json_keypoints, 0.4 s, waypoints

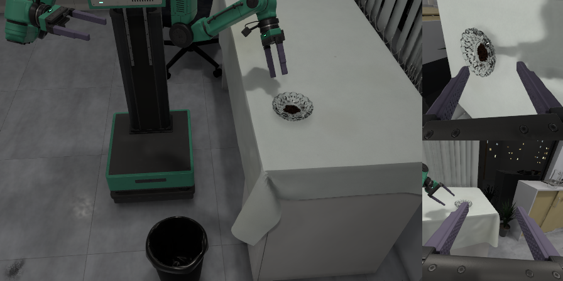R 379 -65 1066, 38 92 -7, 93 -37 4, 80. L 299 486 836, 64 17 -75, -72 -20 -66, 80. Camera 1370 165 1631, -69 6 -72, 8 100 1
{"right": {"points": [334.3, -175.7, 1075.0, 333.0, -46.2, 1064.5, 425.7, -83.5, 1068.3]}, "left": {"points": [222.3, 465.1, 925.3, 263.0, 476.2, 802.4, 335.2, 495.8, 868.7]}}

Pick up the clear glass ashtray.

{"right": {"points": [334.4, -175.8, 1074.9, 333.1, -46.2, 1064.4, 425.8, -83.6, 1068.4]}, "left": {"points": [241.6, 474.6, 905.4, 296.0, 489.1, 795.0, 340.7, 501.0, 835.9]}}
